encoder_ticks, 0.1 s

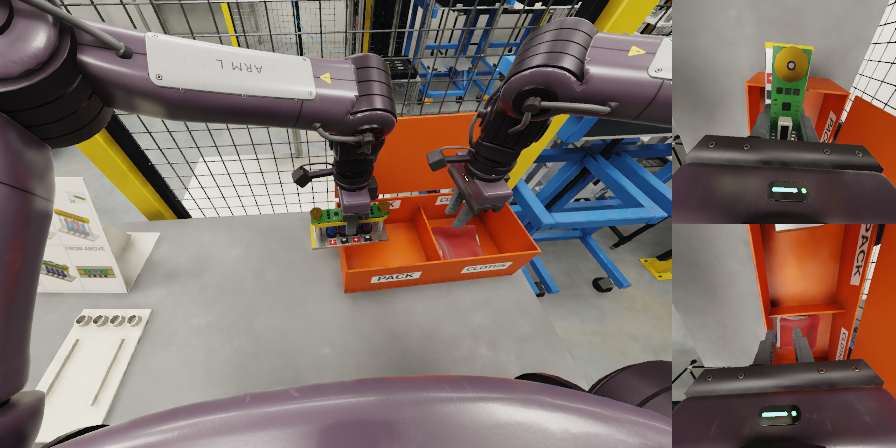R joints 138 57 -130 117 -80 22 52, 424 -283 232, 0 0 -100, 100 3 0, 25. L joints 118 -1 -111 87 -70 29 90, 450 -69 207, 0 0 -100, 100 3 0, 31. Torso joints 775. Base. Head -6 53. Camera 130 -10 628, 60 -6 -80, -10 -100 0
3618,2693,565,3382,1133,2297,2639,25,3388,2033,789,3041,1255,2373,3076,31,775,0,0,2048,1984,2647

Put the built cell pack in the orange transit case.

3618,2694,565,3383,1133,2297,2639,25,3390,2034,791,3042,1254,2375,3076,0,775,1,-5,2048,1984,2647
